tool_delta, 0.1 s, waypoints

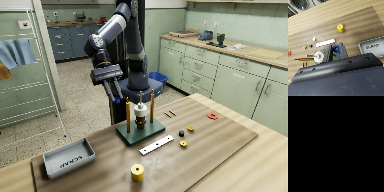R -100 321 569, 41 71 -57, -82 1 -58, 23. Base. Camera 1360, 0 48 88, 100 -1 0

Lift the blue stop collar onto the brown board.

R434523561500500499492 B500500500
